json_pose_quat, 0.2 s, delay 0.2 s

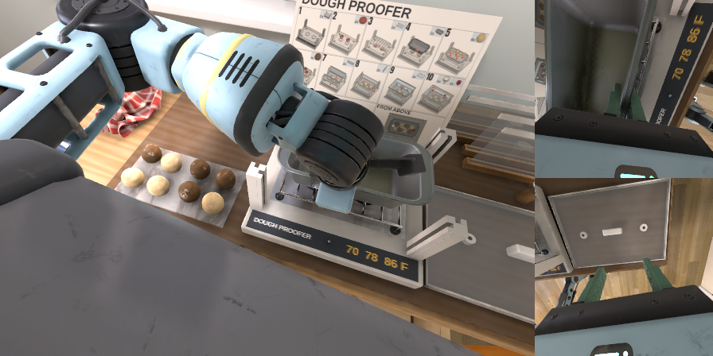R 433 -412 214, 10 2 -100, 18 -98 0, 66. L 435 -8 115, 38 -17 -91, -93 -9 -37, 11. Base. Head 24 57. Camera 168 28 503, 50 22 -84, 40 -91 0
{"right": {"position": [0.433, -0.412, 0.214], "rotation": [0.005, -0.995, -0.091, -0.049], "gripper": 0.066}, "left": {"position": [0.435, -0.008, 0.115], "rotation": [0.068, -0.710, 0.672, -0.202], "gripper": 0.011}, "base": [0.000, 0.000, 0.000], "head": [0.416, 0.990]}

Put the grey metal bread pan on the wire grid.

{"right": {"position": [0.432, -0.412, 0.214]}, "left": {"position": [0.435, -0.007, 0.111], "rotation": [0.076, -0.708, 0.672, -0.205], "gripper": 0.000}, "head": [0.415, 0.990]}
